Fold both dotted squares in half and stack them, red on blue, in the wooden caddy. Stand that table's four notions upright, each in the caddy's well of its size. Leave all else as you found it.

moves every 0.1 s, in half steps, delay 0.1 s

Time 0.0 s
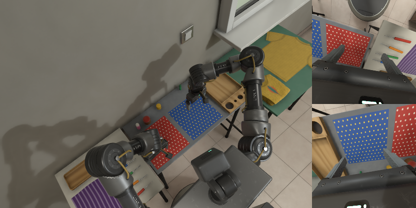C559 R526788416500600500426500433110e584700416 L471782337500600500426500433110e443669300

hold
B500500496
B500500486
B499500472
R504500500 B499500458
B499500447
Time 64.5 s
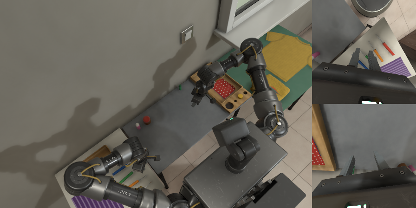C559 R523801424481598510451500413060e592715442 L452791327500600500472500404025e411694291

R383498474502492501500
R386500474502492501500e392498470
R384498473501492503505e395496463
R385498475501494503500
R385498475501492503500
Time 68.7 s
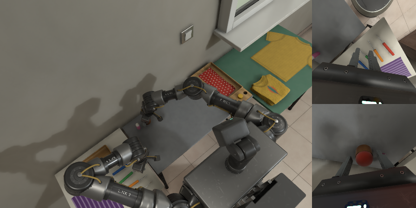C559 R448821408477597508466500406066e522733405 L452791327500600500472500404025e411694291

R500500500500500500460
R500500500500500500490
R500486500500500500490
R500462500500500500490e502468505
R504434500e510448512
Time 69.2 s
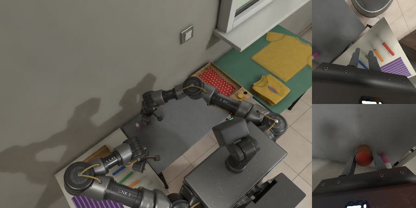C559 R448819408477597508466500406048e522733405 L452791327500600500472500404025e411694291

R512418499e515438514
R533424505500502500500
R568450512500506500500
R597476517500506500500
R611492520498506499500
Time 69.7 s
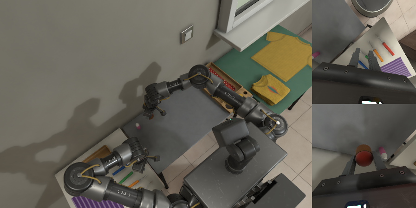C559 R457804409476597510464500407048e529720412 L452791326500600500472500404025e411694291

R614498522498506499500e589490572
R612500518498508499500e587490562
R612500518498508499500e590494557
R614502517498508499500e593498551
R615502520499508497500e592496544
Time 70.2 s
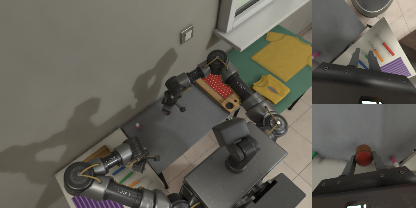C559 R485803414477597510458500409048e551717430 L452791327500600500472500404025e411694291

R615502520501508498500e591494537
R614502519500506500500e597496533
R614502519498506499500
R614502519498508499500
R614500519499508497500
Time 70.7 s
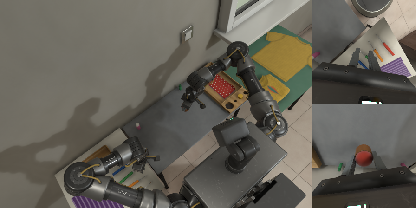C559 R513803419477597512453500412048e576717440 L452791327500600500472500404025e411694291

R614500519501508498500
R612500518500506500500
R612500518500508500500e622504499
R614500519498508499500e624504489
R614500519499508497500e625508483
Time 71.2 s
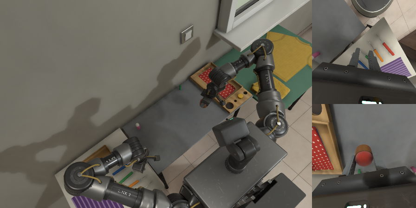C559 R542803424478597513447500415048e605718442 L452791327500600500472500404025e411694291

R612500518501506498500e630516474
R609502519501506498500e628520464
R609502519500508500500e628522450
R595506516
R563520509500504500500
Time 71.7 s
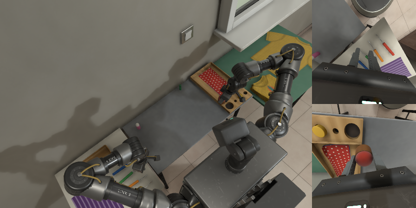C559 R570803429479597514442500419048e638722434 L452791327500600500472500404025e411694291

R533524505
hold
hold
hold
hold
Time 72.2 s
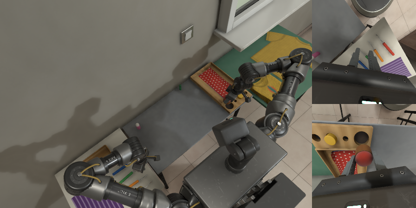C559 R576807430480597514441500419048e648726429 L452791327500600500472500404025e411694291

hold
hold
hold
hold
R508512493
R518524487
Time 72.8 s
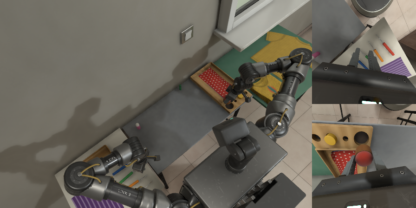C559 R576807430480597514441500419048e648726429 L452791327500600500472500404025e411694291

R522532482
R522530484
R515530488
R507526495
R503524499
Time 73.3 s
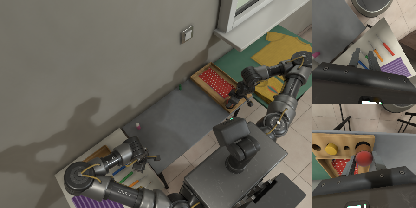C559 R580814427480597514441500419048e651730427 L452791327500600500472500404025e411694291

R501522498
R500520500
R500518500
R500510500
hold
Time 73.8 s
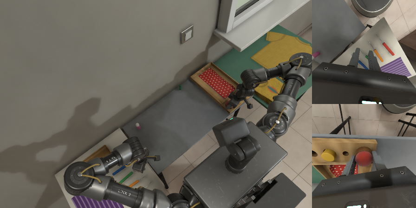C559 R581819426480597514441500419048e651732427 L452791327500600500472500404025e411694291

hold
R500502500500500500510
hold
hold
hold
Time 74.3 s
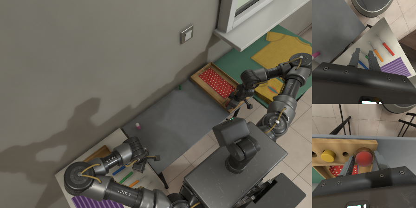C559 R581820426480597515441500419058e651732427 L452791327500600500472500404025e411694291

R498494499
R498472499
R498444499
R494420504500502500500
R482414509500502500497
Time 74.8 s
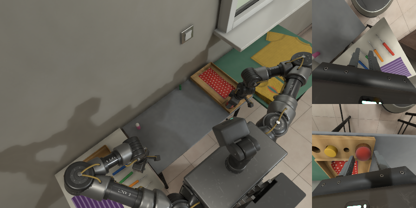C559 R580812426479597515441500419058e652730427 L452791327500600500472500404025e411694291

R451436527500506500500e450454528
R419466544500508500494
R397486558500510500500
R393498556502510501497
R393498556504512502500
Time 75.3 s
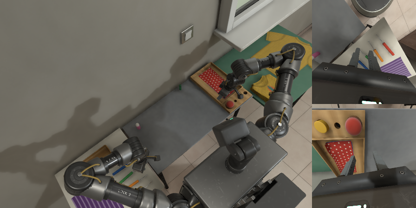C559 R563801436480597516436499423049e638721434 L452791327500600500472500404025e411694291

R395498557504512502497
R394498559501512503500e394486523
R393500556501510503500
R392498558504510502500
R392498558504512502495
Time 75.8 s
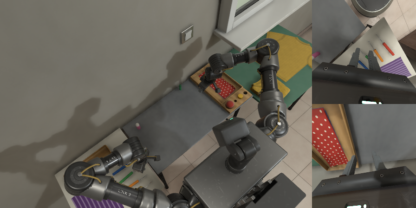C559 R537801450481596519429500429046e611718442 L452791327500600500472500404025e411694291

R394500559504512502500
R395502557503512504497
R398510556503510504500e395506490
R408522550504510502500
R439536536
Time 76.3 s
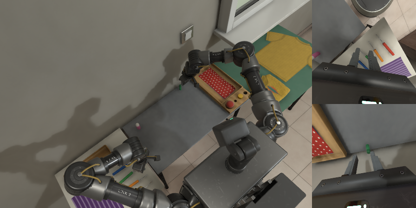C559 R511802464482596522423499437038e584719442 L452791327500600500472500404025e411694291

R470546519
R495534506
hold
R502500501
hold
